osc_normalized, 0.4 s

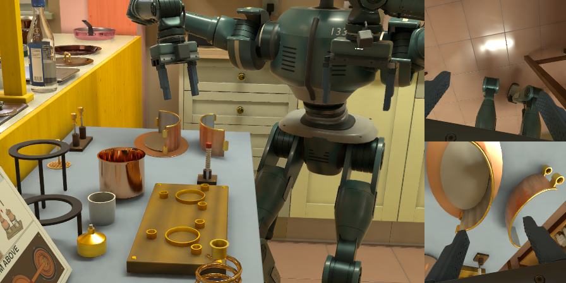R 398 -248 132, 14 28 -95, -88 47 1, 70. L 450 182 178, 0 0 -100, 0 -100 0, 110. Base. Camera 1533 378 427, -86 -41 -31, -44 90 2

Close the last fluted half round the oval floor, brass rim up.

[0.083, 0.197, 0.025, -0.199, 0.137, -0.366, -0.50, 0.000, 0.000, 0.000, 0.000, 0.000, 0.000, -1.00, 0.000, 0.000, 0.000]
